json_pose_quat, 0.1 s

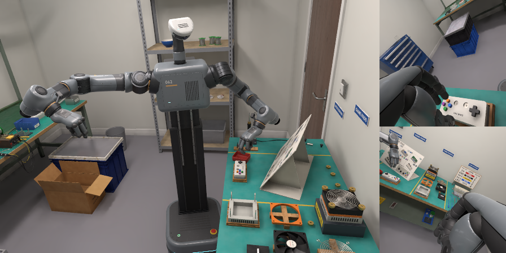R 500 -418 434, -12 15 -98, 43 90 8, 0, tips 24 44 80, 24 48 124, 6 44 75, -13 40 67. L 251 306 139, 3 -9 -100, -49 87 -9, 30, tips 17 -24 124, 26 -70 125, 6 -70 125, -13 -40 67. Base. Camera 1491 -17 910, -90 2 -44, 6 99 -8
{"right": {"position": [0.500, -0.418, 0.434], "rotation": [0.077, -0.215, -0.972, -0.060], "gripper": 0.000, "thumb": [0.024, 0.044, 0.080], "index": [0.024, 0.048, 0.124], "middle": [0.006, 0.044, 0.075], "ring": [-0.013, 0.040, 0.067]}, "left": {"position": [0.251, 0.306, 0.139], "rotation": [0.003, -0.253, 0.966, -0.045], "gripper": 0.030, "thumb": [0.017, -0.024, 0.124], "index": [0.026, -0.070, 0.125], "middle": [0.006, -0.070, 0.125], "ring": [-0.013, -0.040, 0.067]}, "base": [0.000, 0.000, 0.000]}

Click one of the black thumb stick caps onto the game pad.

{"right": {"thumb": [0.023, 0.044, 0.080], "index": [0.024, 0.047, 0.124], "middle": [0.006, 0.044, 0.076]}, "left": {"position": [0.261, 0.332, 0.170], "rotation": [0.015, -0.314, 0.948, -0.054], "gripper": 0.029, "thumb": [0.017, -0.023, 0.124], "index": [0.025, -0.070, 0.125], "middle": [0.006, -0.071, 0.124]}}
